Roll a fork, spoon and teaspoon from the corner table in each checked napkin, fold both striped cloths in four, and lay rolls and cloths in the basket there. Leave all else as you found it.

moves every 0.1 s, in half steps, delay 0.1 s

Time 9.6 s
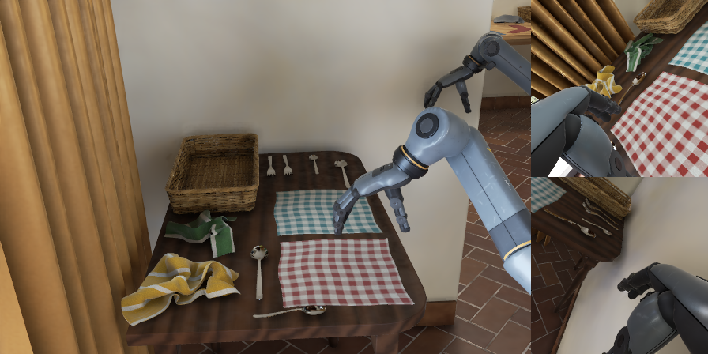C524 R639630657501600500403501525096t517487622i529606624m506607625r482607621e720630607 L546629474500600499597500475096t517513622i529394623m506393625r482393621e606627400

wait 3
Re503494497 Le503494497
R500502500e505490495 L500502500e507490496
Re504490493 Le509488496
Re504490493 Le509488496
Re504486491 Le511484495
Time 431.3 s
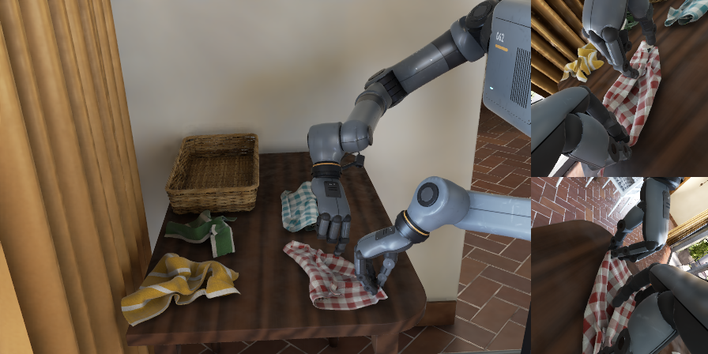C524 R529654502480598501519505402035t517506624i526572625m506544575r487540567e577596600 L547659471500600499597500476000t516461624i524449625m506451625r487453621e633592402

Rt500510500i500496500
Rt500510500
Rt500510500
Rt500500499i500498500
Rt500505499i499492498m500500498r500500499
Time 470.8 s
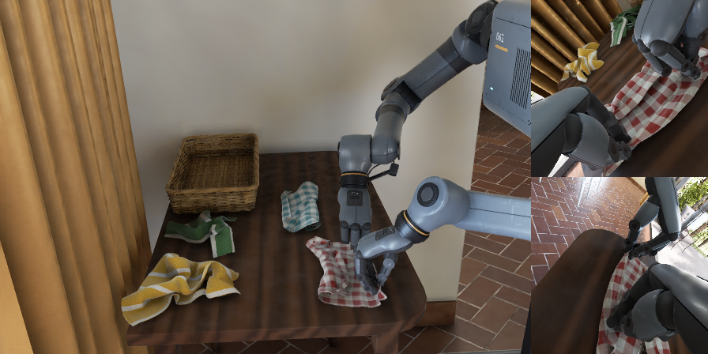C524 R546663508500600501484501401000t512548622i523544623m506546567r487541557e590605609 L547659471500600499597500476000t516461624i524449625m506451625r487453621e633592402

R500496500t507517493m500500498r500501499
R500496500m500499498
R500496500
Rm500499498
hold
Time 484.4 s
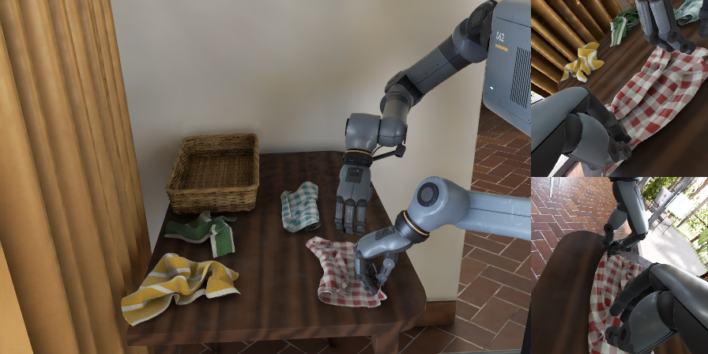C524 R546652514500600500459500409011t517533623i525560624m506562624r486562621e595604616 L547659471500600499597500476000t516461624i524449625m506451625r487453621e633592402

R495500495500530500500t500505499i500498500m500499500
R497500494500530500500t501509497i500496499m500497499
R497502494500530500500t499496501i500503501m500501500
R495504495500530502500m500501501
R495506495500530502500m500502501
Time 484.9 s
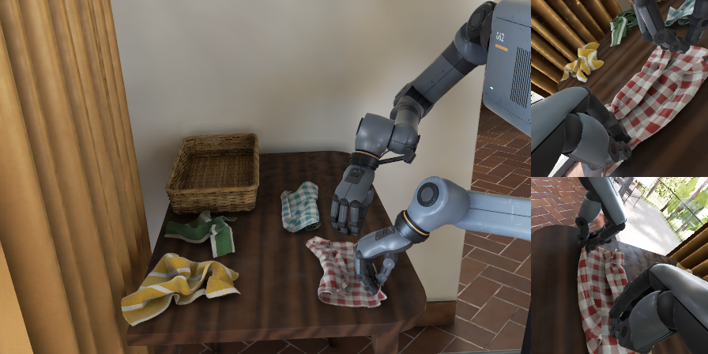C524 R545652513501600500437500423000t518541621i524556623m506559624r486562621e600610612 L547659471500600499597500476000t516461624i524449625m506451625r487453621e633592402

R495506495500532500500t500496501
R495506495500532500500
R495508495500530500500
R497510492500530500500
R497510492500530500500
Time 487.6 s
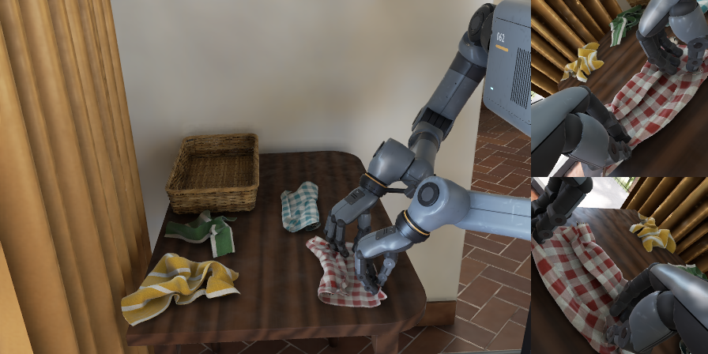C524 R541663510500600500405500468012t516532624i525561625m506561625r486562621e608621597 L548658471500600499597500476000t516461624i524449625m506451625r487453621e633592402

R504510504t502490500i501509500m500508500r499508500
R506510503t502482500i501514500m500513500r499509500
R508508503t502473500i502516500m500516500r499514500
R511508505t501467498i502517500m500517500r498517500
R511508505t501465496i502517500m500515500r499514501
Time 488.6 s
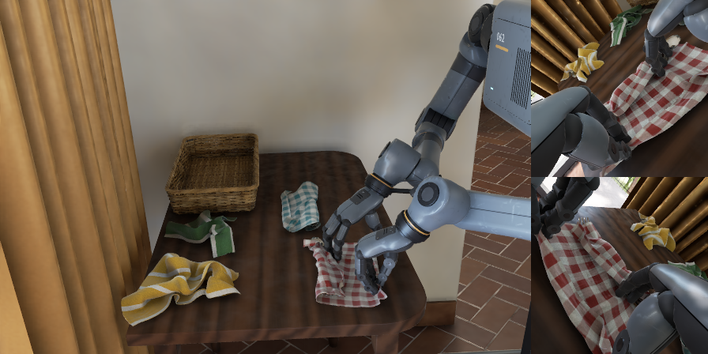C524 R544664511499600500405499468094t518487620i528594625m506600623r483596621e611622598 L548658471500600499597500476000t516461624i524449625m506451625r487453621e633592402

R507504505t499510502m500501500r500499500
R509504505i500498500m500498501r500498500
R508504503t500506501m500493501r500498500
R506504503t500505501i500498500m500492501r500498500
R507506505m500492501
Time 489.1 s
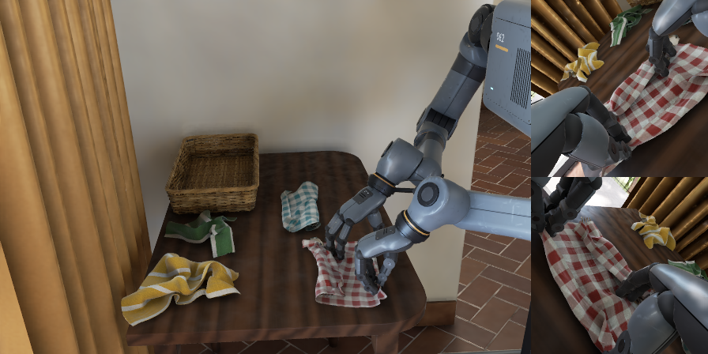C524 R546664512499600500405499468081t517499623i528594625m506598624r483595621e612622599 L548659471500600499597500476000t516461624i524449625m506451625r487453621e633592402

R509506505m500493501
R509506505i500501500m500494501
R508508503
R510508503
R511508505t500498500
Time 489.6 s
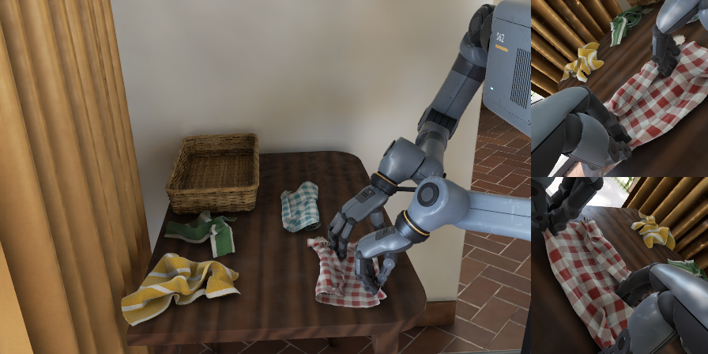C524 R547664512499600500405499468074t517503624i528594625m506593625r483594621e613622600 L547659471500600499597500476000t516461624i524449625m506451625r487453621e633592402

R509508505
R506508503t500497499
Rm500498500
Rt499497499
Rm500498500
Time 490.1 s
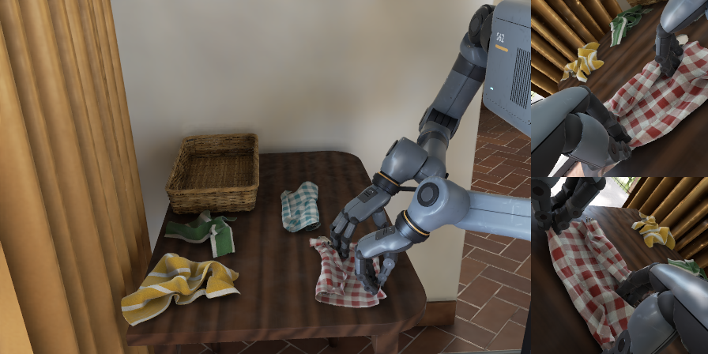C524 R549664512499600500405499468078t516499623i528594625m506593624r483594621e614622601 L547659471500600499597500476000t516461624i524449625m506451625r487453621e633592402

Rt500498500
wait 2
Rm500499500
R502504502m500499501
R502498502t500500501
R502488502
R502482502t500501500e493496505
R502480502m500501500 Le496494496
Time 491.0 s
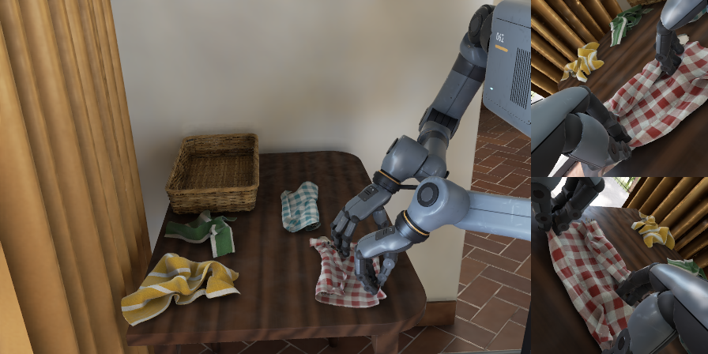C524 R549662513500600500405500468078t517499624i528594625m506593625r483594621e613622601 L547659471500600499597500476000t516461624i524449625m506451625r487453621e633592402

R504480502
R506480499m500501499
R510482499
R512484501
R508490501
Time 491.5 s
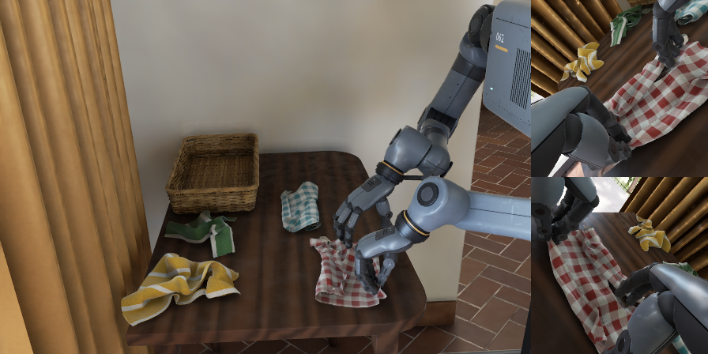C524 R551657513500600500405500468078t517499623i528594625m506594624r483594621e613622601 L548659471500600499597500476000t516461624i524449625m506451625r487453621e632591401

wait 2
Rt500503500i500496500m500497500r500497500
Rt500509500i499494500m500495500r501494500
Rt500505500i499494500m500495500
Rt500505500i499494500m500495500r501494500
Rt500505500i500495500m500495500r500495500
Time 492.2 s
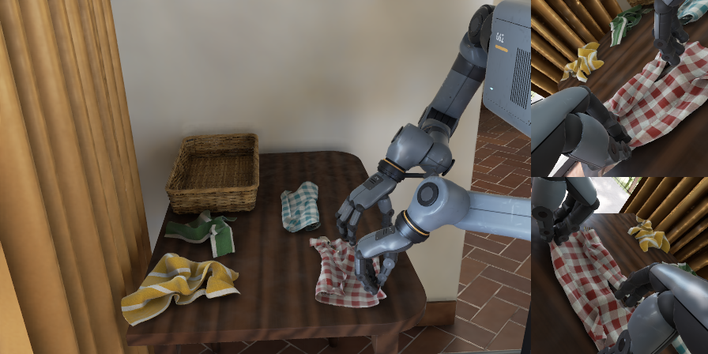C524 R552656513500600500405500468067t517505624i527589625m506589624r484589621e613622601 L547659471500600499597500476000t516461624i524449625m506451625r487453621e632591401

Rt500502500i500499500m500499500
Rt500509500i500495500m500498500
Rt500502500i500498500m500499500
Rt500508500i500494500m500497500
Rt500497500i500501500m500499500
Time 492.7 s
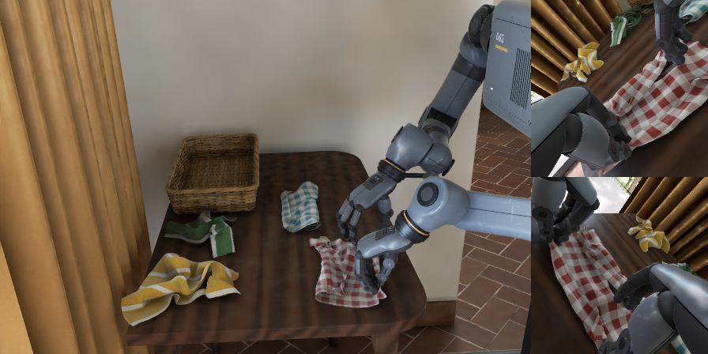C524 R552656513500600500405500468055t517512624i527582625m506585624r484584621e613622601 L547659471500600499597500476000t516461624i524449625m506451625r487453621e632591401

Rt500497500i500502500
hold
hold
hold
R500512498500504500500
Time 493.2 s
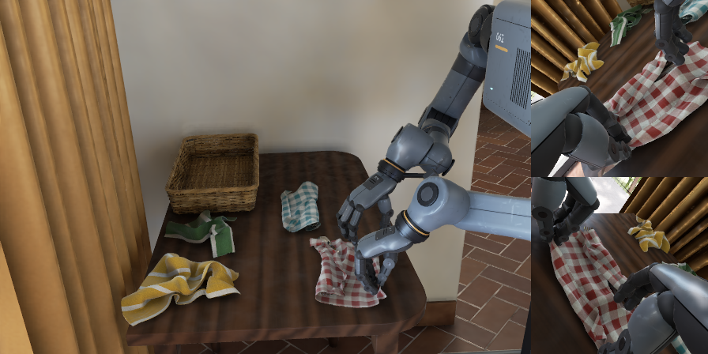C524 R552656513500600500405500468057t517510624i527583625m506584624r484584621e613622601 L547659471500600499597500476000t516461624i524449625m506451625r487453621e632591401

R498524496500506500500
R498526496500508500500
R498522496500508500500
R500516498500506500500
R500512500
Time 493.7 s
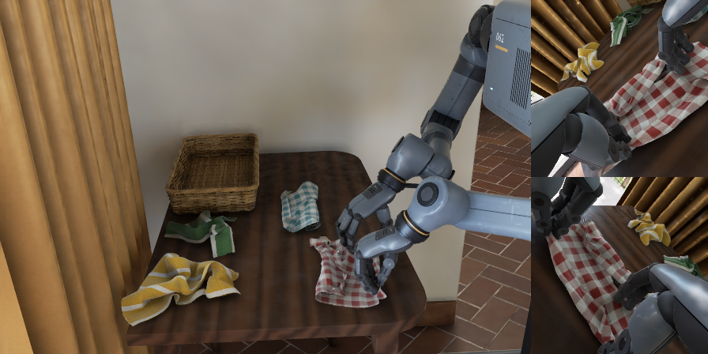C524 R551662512500600500404500473057t517510624i527583625m506584624r484584621e615623599 L547659471500600499597500476000t516461624i524449625m506451625r487453621e632591401

R500508500
R500506500
R500504500
hold
hold
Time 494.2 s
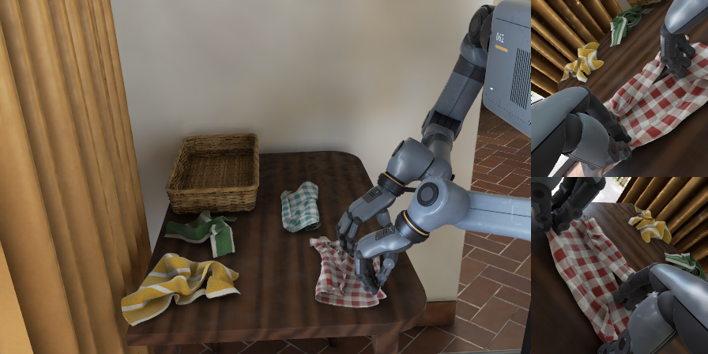C524 R551663512500600500403500474057t517510624i527583625m506584624r484584621e615623599 L547659471500600499597500476000t516461624i524449625m506451625r487453621e632591401

R504500502t500503500i500497500m500497500r500497500
R510500503t500505500i500495500m500495500r500495500
R510500503r500495500
R510500503t500504500i500495500m500495500r500495500
R510500503t500504500i500495500m500495500r500495500
R508500503i500495500m500495500r500495500
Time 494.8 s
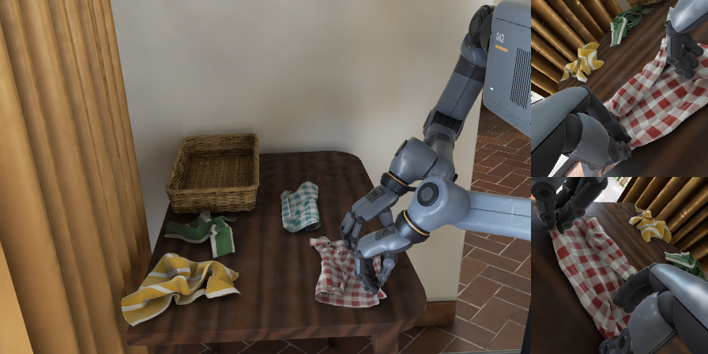C524 R553663512500600500403500474046t517515624i526578625m506579624r485579621e617623599 L547659471500600499597500476000t516461624i524449625m506451625r487453621e632591401

R508500503t500504500i500495500m500495500r500495500
R508500501t500504500i500495500m500495500r500495500
R508500501t500504500i500495500m500495500r500495500
R506500501t500504500i500495500m500495500r500495500
R506500501t500504500i500495500m500495500r500495500
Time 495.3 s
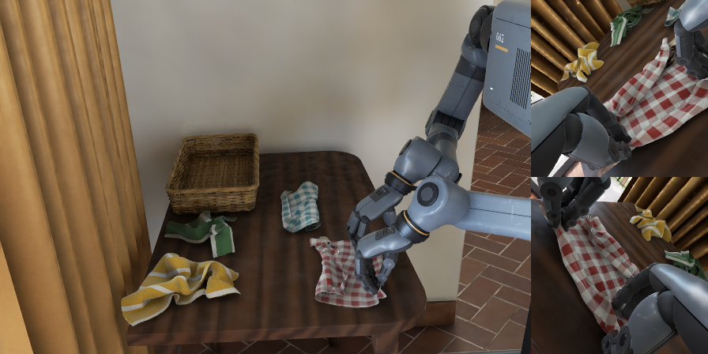C524 R556663513500600500403500474031t517522624i526570625m506570624r485570621e618624601 L547659471500600499597500476000t516461624i524449625m506451625r487453621e632591401

R506500501t500504500i499495500m500495500r500495500
R506500501t500504500i499494500m500495500r500495500
R504502502t500504500i499494500m500495500r500495500
R504502502t500504500i499494500m500495500r500495500
R504502502t500505500i499493499m500495500r500495500
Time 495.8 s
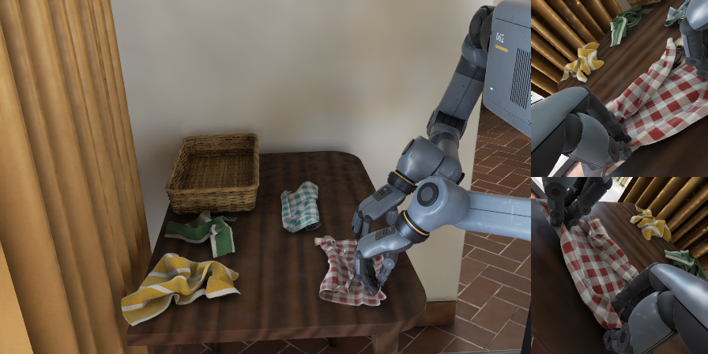C524 R557663513500600500403500474019t517527624i525563625m506563624r486563621e619624601 L547659471500600499597500476000t516461624i524449625m506451625r487453621e632591401

R504502502t500505500i499493499m500495500r500495500
Rt500505500i499493500m500495500r500495500
Rt500505500m500495500r500495500
R500502502t500506500i499494500m500495500r500495500
Rt500506500i499493499m500495500r500495500
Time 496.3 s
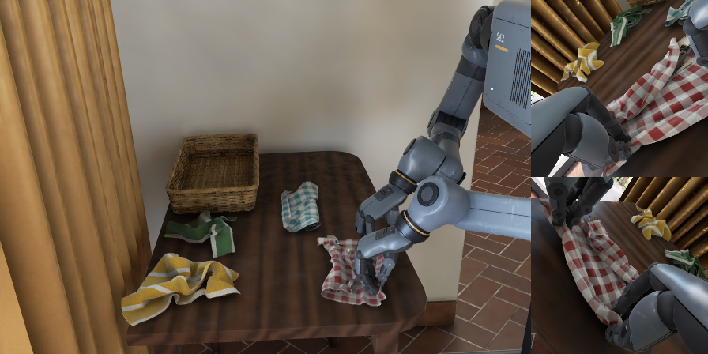C524 R558663513500600500403500474003t517535624i524554625m506554625r487554621e620624601 L548659471500600499597500476000t516461624i524449625m506451625r487453621e632591401

R500500500t500506500m500495500r500495500
Rm500495499r500496500e494496503
Rt501511497i499493498m500496498
R500500502t502520493i499489496m500493497
R500498502t503526490i499485494m500492496
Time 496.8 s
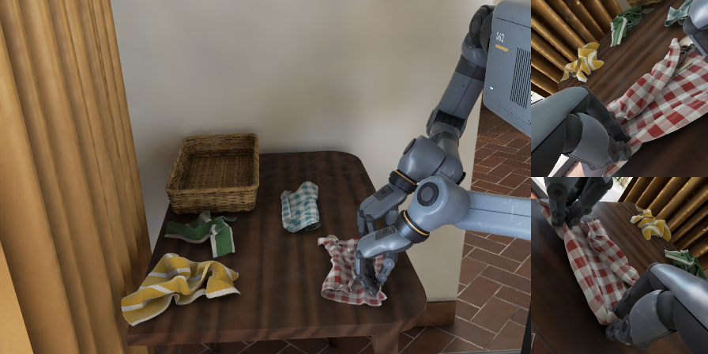C524 R557663513500600500403500474000t517535625i524551625m506551626r487548621e619623602 L547659471500600499597500476000t516461624i524449625m506451625r487453621e632591402

R500494500
R500492500
hold
hold
hold
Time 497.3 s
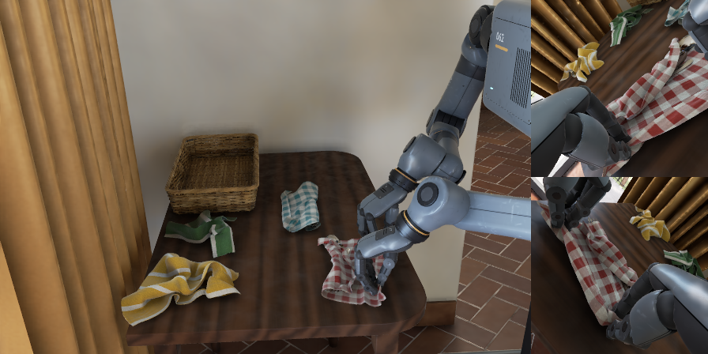C524 R558662514500600500403500474000t517536625i524550625m506551626r487548621e619623602 L547659471500600499597500476000t516461624i524449625m506451625r487453621e632591402

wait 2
R498492500
R498486500
R496484498
R496484498
R496484500
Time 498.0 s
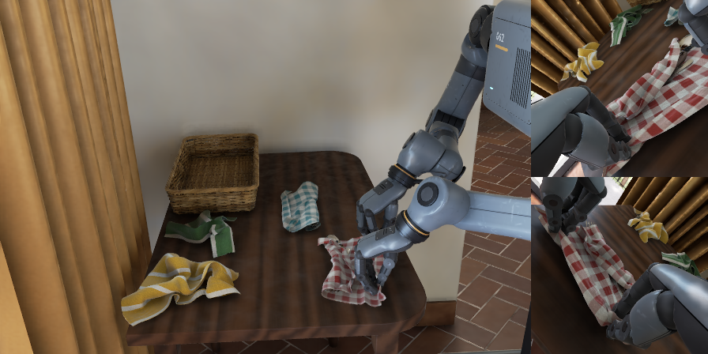C524 R557659513500600500403500474000t516536625i524550625m506551626r487548621e618623601 L547659471500600499597500476000t516461624i524449625m506451625r487453621e632591402

R496486500
R496492500
hold
hold
hold
R496492500 L500488500
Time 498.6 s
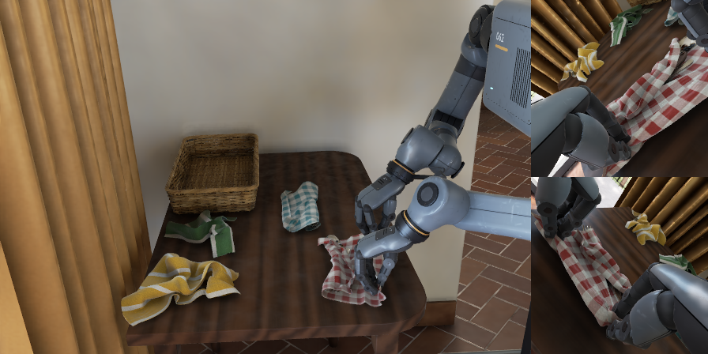C524 R556657514500600500403500474000t516536625i524550625m506551626r487548621e617623601 L547659471500600499597500476000t516461624i524449625m506451625r487453621e632591402

R490484501 L498478500
R486482502 L496476500
R486484502 L494478501
R484486502 L492478501
R484486502 L492480501
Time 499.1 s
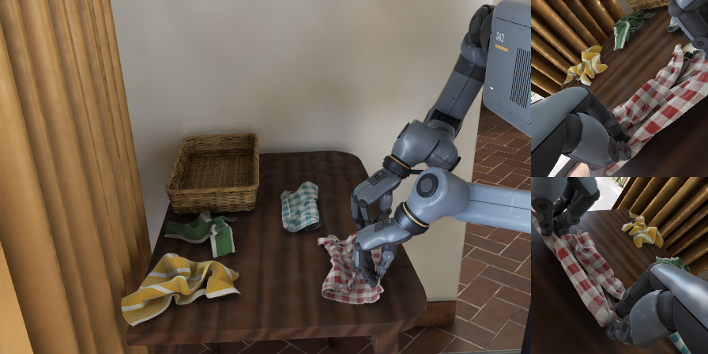C524 R553654514500600500403500474000t516536625i524550625m506551626r487548621e615623600 L547654471500600499597500476000t516461624i524449625m506451625r487453621e631589400

R484486502 L490480499
R484486502 L488482499
R482488502 L486484500
R482488500 L484484500
R482490500 L480484500
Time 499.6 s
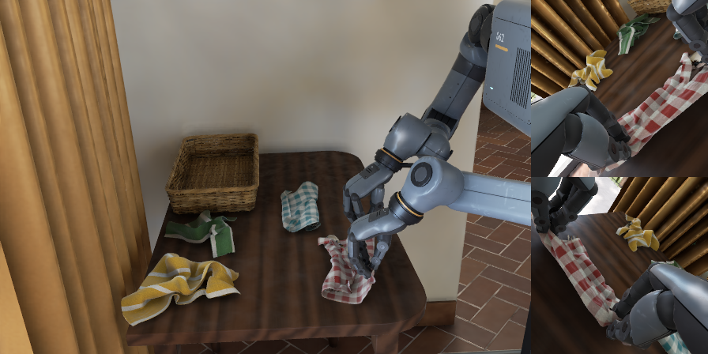C524 R549650514500600500403500474000t516536625i524550625m506551626r487548621e612622599 L544649471500600499597500476000t516461624i524449625m506451625r487453621e628587400

R480490502 L478486501
R480492502 L478488501
R480494500500500498500e482494498 L480490500
R480494500 L480492502502500498500
R480494500500500498500 L478492501
